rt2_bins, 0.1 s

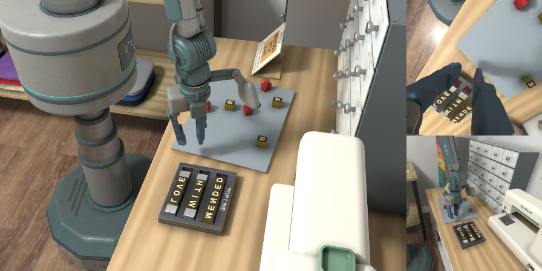R 390 -306 833, 1 -1 -100, 96 27 1, 28. Camera 489 -1059 1581, -8 71 -70, 100 9 -2

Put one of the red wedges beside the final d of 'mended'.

0 130 148 128 128 129 158 176
